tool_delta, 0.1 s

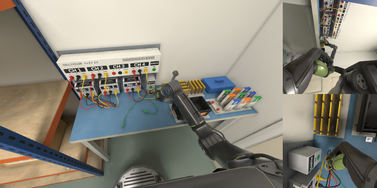R 80 537 495, -72 44 54, 57 82 9, 0, tips 10 42 122, 18 49 124, 7 45 62, -10 43 56, -22 42 51. L -217 564 -60, 75 -66 5, -7 -15 -99, 10, tips 15 -34 125, 21 -59 126, 4 -59 126, -13 -60 122, -28 -62 109. Base. Head -9 49. Camera 611, 0 75 66, 100 0 0

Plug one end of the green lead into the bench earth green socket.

R496498498498498497501t506503499i500498499m500500501r500500501l501499501 L500500500500500500499t500500500m500500500r500500500l500500500 B500500500
